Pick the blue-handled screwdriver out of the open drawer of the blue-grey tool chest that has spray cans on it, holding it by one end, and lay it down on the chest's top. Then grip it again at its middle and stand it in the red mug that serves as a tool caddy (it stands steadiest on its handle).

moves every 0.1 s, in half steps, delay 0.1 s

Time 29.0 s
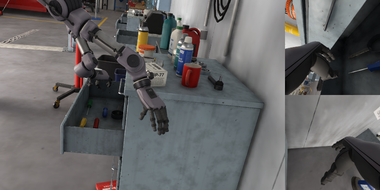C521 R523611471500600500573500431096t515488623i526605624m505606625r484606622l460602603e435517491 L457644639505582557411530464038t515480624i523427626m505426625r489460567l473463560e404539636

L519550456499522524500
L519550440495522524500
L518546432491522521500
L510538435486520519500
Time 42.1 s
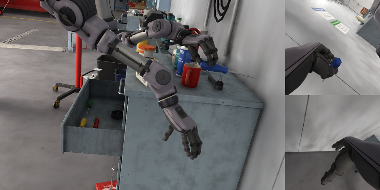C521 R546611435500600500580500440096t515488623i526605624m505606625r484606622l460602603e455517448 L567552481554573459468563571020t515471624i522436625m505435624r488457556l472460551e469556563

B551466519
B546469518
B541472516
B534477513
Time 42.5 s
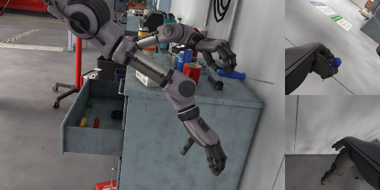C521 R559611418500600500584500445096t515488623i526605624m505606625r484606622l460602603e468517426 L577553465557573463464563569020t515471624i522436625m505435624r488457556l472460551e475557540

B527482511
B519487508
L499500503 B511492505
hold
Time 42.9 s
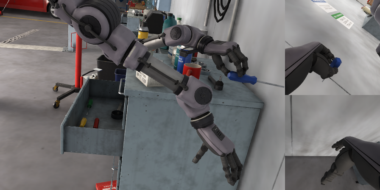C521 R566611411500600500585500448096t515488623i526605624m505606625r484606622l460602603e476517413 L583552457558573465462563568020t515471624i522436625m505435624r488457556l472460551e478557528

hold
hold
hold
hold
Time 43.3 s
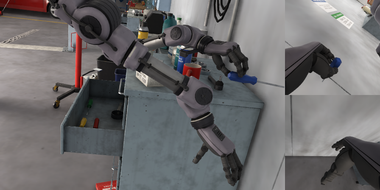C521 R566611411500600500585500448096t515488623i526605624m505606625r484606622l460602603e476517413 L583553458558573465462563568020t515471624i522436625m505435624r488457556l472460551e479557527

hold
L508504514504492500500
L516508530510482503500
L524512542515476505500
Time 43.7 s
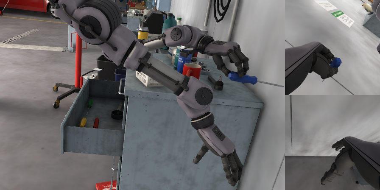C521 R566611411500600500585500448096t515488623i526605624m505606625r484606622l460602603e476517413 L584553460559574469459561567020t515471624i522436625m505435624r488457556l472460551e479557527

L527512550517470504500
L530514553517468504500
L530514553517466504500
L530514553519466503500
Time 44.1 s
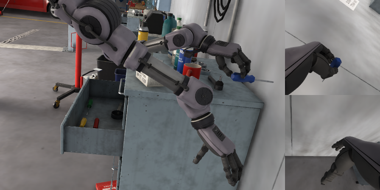C521 R566611411500600500585500448096t515488623i526605624m505606625r484606622l460602603e476517413 L589556470560579488444553564020t515471624i522436625m505435624r488457556l472460551e479557525

L532514552519466503500
L532516552519468503500
L534516553519468505500
L534518553520468507500
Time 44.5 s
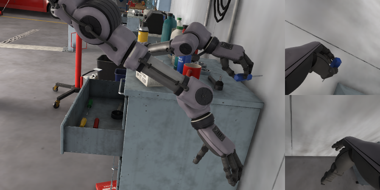C521 R566611411500600500585500448096t515488623i526605624m505606625r484606622l460602603e476517413 L597560484557581516426542554020t515471624i522436625m505435624r488457556l472460551e482556523

L537518554518468508500
L540520555519468510500
L543520558520468511500
L546522561518468512500
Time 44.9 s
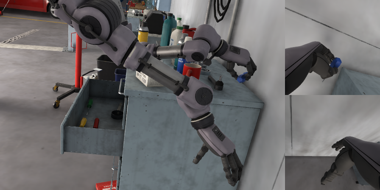C521 R566611411500600500585500448096t515488623i526605624m505606625r484606622l460602603e476517413 L605564497545580539413529539020t515471624i522436625m505435624r488457556l472460551e490554520

L548524565515470516500
L548526569514470518500
L545526573510470520500
L539532570506472519500
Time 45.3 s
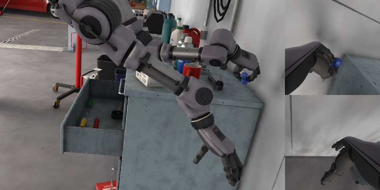C521 R566611411500600500585500448096t515488623i526605624m505606625r484606622l460602603e476517413 L614570512524579556403515520020t515471624i522436625m505435624r488457556l472460551e503549517

L536538567500472517500
L525546550498478512500
L514554533499486507500
L504552516500494504500
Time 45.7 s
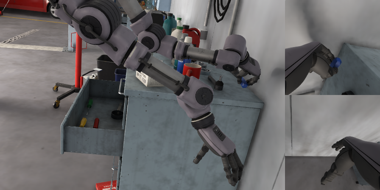C521 R566611411500600500585500448096t515488623i526605624m505606625r484606622l460602603e476517413 L620579525504581559400503502020t515471624i522436625m505435624r488457556l472460551e514541516

L502544504
L501528497
L499518498
L500510500
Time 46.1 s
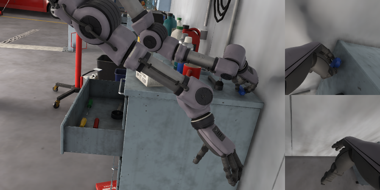C521 R566611411500600500585500448096t515488623i526605624m505606625r484606622l460602603e476517413 L620588526502581559400502501020t515471624i522436625m505435624r488457556l472460551e516539514

L500506500
L502504499
L500504500
hold
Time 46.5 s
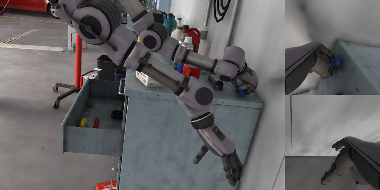C521 R566611411500600500585500448096t515488623i526605624m505606625r484606622l460602603e476517413 L620589526502581559400502501021t515471624i522436625m505435624r488457556l472460551e516539513

hold
Lt503470488
hold
L498502501
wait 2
L499502503498500501500t501484496i499511497m500508497
Lt501500500i500501500m500501500
L499500503t500501500i500499500m500499500
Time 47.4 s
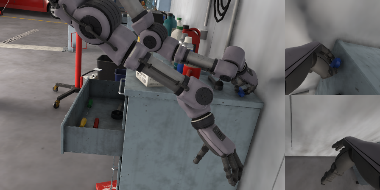C521 R566611411500600500585500448096t515488623i526605624m505606625r484606622l460602603e476517413 L620589526502581558400502501021t515472624i522436626m505435624r488457556l472460551e516539513

hold
Li500499500m500498500
L501500502497500499500t500501500m500498500
L501494508494500500500t500505499i500495499m500494500
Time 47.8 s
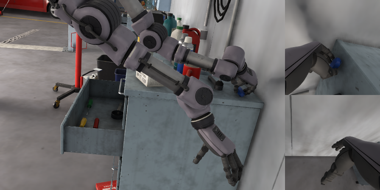C521 R566611411500600500585500448096t515488623i526605624m505606625r484606622l460602603e476517413 L620589526502581558400502501025t515473624i522434626m505433624r488457556l472460551e516539514

L502488514487502501500t500510500i501490499m500491501r500502504l500501504
L503486518477502501500t500510500i501490499m500491500r500501505l501503505
L502488521468502502500t500506501i501494500m500495501r500501505l501502506
L503490523467504503500r500501506l500501504
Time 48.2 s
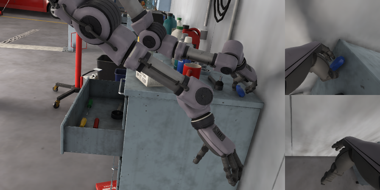C521 R566611411500600500585500448096t515488623i526605624m505606625r484606622l460602603e476517413 L620587529502589546400501501044t515482624i523424625m505424625r488458560l473462555e515540519

L501494523465506504500m500501500l500500503
L501494523463504504500t500499500i500501500m500501500r500501504l500500502
L503496523463504504500
L504498520462504502500
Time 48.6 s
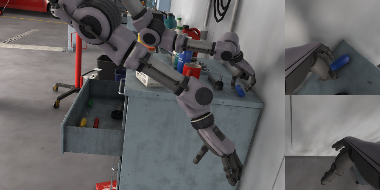C521 R566611411500600500585500448096t515488623i526605624m505606625r484606622l460602603e476517413 L620586533501597525400500504045t515483624i523423625m505424625r489459565l473462559e515538532

L502502521462504502500
L501502523462504502500
L501502523463504504500
L502504521465504504500
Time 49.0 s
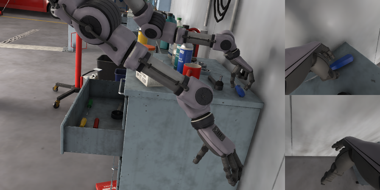C521 R566611411500600500585500448096t515488623i526605624m505606625r484606622l460602603e476517413 L621587537499600494400499508044t515483624i523424625m505424625r489460566l473462559e516532543

L504506520467504503500
L501510519469504504500
L503508518473502502500
L501508513483502500500
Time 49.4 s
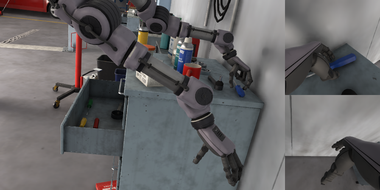C521 R566611411500600500585500448096t515488623i526605624m505606625r484606622l460602603e476517413 L621588540496596473401499511044t515483624i523424625m505424625r489460566l473462559e520526548

L500508506489500500500
L500508504
L502504504498500501500
hold
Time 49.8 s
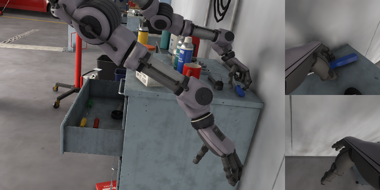C521 R566611411500600500585500448096t515488623i526605624m505606625r484606622l460602603e476517413 L622589542496593464401500512044t515483624i523424625m505424625r489460566l473462559e523522547

L500502500498500501500
hold
hold
L502500506500502500500
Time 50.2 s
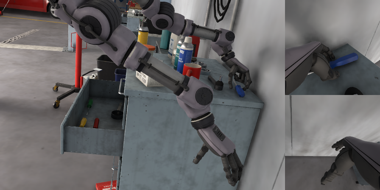C521 R566611411500600500585500448096t515488623i526605624m505606625r484606622l460602603e476517413 L622590542496593463401500512044t515483624i523424625m505424625r489460566l473462559e525521546

L503502507500504500500
L502500506
hold
hold
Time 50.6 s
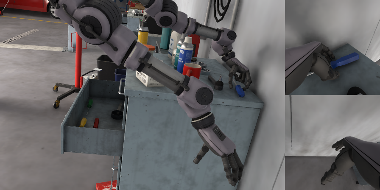C521 R566611411500600500585500448096t515488623i526605624m505606625r484606622l460602603e476517413 L622590543495593463401500514044t515483624i523424625m505424625r489460566l473462559e527519544

hold
Lt500498500i500501500m500502500
Lt500495500i500504500m500505500
hold
Lt500496500i500504500m500505500
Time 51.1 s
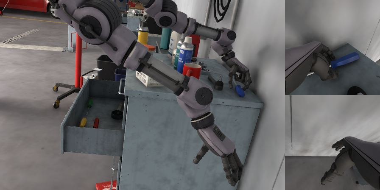C521 R566611411500600500585500448096t515488623i526605624m505606625r484606622l460602603e476517413 L622590543495593463401500514041t515481624i523425625m505426625r489460566l473462559e527519544

Lt500496500i500504500m500505500
Lt500496500i500504500m500505500
Lt500496500i500504500m500505500
Lt500496500i500504500m500505500
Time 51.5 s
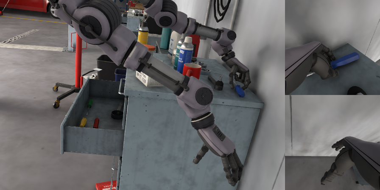C521 R566611411500600500585500448096t515488623i526605624m505606625r484606622l460602603e476517413 L622590543495593463401500514030t515476624i523430625m505432625r489460566l473462559e527519544

Lt500499500i500504500m500505500
L500502500i500499500m500501500
Lt501485496i500505498m500506497r500500499l500500499
Lt503471490i499511496m500511494r500500497l500500497
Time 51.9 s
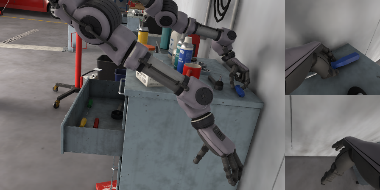C521 R566611411500600500585500448096t515488623i526605624m505606625r484606622l460602603e476517413 L622590543495593463401500513026t515475625i522433625m505436625r489460566l473462559e528518544

L498500501t504463485i499517495m500516493
L500490500t504467486i499518494r500500497
L500476500t503476491i499517495m500511496r500500497l500500498
L494454502500502506500t502482493i499517495l500500498
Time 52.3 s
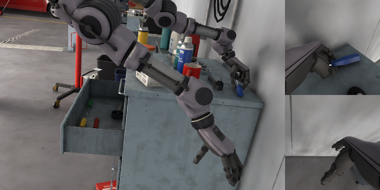C521 R566611411500600500585500448096t515488623i526605624m505606625r484606622l460602603e476517413 L622588543495593463401500513017t515467623i522431625m505438624r489459562l473462556e527519545

L486432502501504513500t502482494i499518495r500500497l500500498
L476420503505504522500t503477491i498519494m500511495l500499498
L462418507508506531500t504473489i498520493m500512494r500499497l500499498
L455432505515510531500t504471488i498520493m500512494l500499498
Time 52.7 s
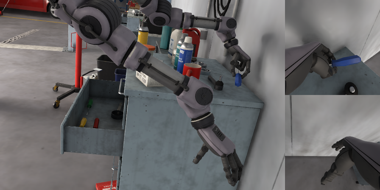C521 R566611411500600500585500448096t515488623i526605624m505606625r484606622l460602603e476517413 L618576544486593465402490515017t515468623i522433625m505439624r489459559l473462554e522519553

L450444503522512528500t504470487i498522492m500514493r500499498l500499498
L448458500525514524500r500499498
L448462500528514521500
L450468499532514515500
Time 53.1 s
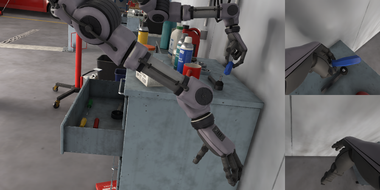C521 R566611411500600500585500448096t515488623i526605624m505606625r484606622l460602603e476517413 L606563545463591484408466520016t514467623i522433625m505439624r488458556l472460551e520516559

L452470498533514512500
L454470499533514508500
L458468498534516504500
L460470497533514497500
